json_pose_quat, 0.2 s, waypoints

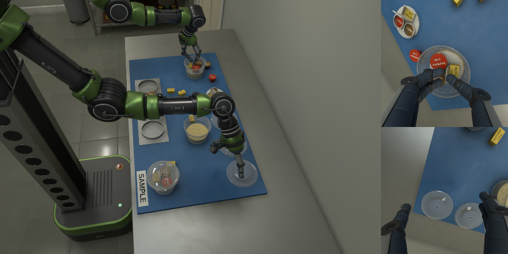R 662 -358 147, 0 0 -100, -43 90 0, 126, tips 0 -75 146, 12 74 147, -12 74 147. L 652 281 106, 22 -14 -96, -84 47 -27, 6, tips 0 12 145, 12 -11 147, -12 -11 147. Base. Camera 425 -848 985, 12 61 -78, 98 -17 2
{"right": {"position": [0.662, -0.358, 0.147], "rotation": [0.001, 0.223, -0.975, 0.001], "gripper": 0.126, "thumb": [0.000, -0.075, 0.146], "index": [0.012, 0.074, 0.147], "middle": [-0.012, 0.074, 0.147]}, "left": {"position": [0.652, 0.281, 0.106], "rotation": [0.062, -0.498, 0.856, -0.119], "gripper": 0.006, "thumb": [0.000, 0.012, 0.145], "index": [0.012, -0.011, 0.147], "middle": [-0.012, -0.011, 0.147]}, "base": [0.000, 0.000, 0.000]}

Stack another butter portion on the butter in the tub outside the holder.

{"left": {"position": [0.647, 0.271, 0.126], "rotation": [0.062, -0.441, 0.888, -0.116], "gripper": 0.007, "thumb": [0.000, 0.013, 0.145], "middle": [-0.012, -0.012, 0.147]}}
